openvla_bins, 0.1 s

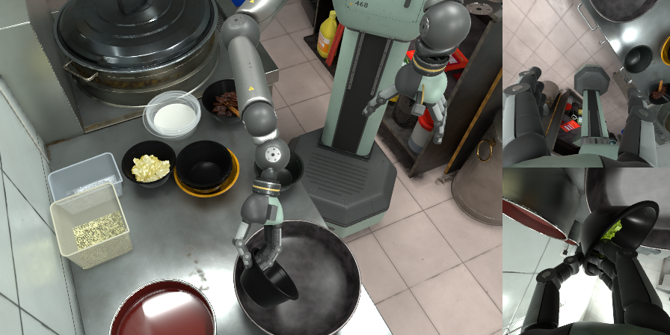R 4 202 932, -18 98 3, 91 15 39, 0, tips 0 -10 145, 23 10 147, 0 6 145, -23 9 147. L 320 -100 902, 0 58 82, -93 -30 21, 126, tips 0 76 145, 23 -74 147, 0 -74 147, -23 -74 147. Camera 1067, 0 -58 -82

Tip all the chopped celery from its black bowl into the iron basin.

133 125 125 125 114 134 0 128 128 128 128 128 128 128 128 128 128 128 128 128 128 128 128 128 128 255 128 128 128 128 128 128 128 128 128 128 128 128
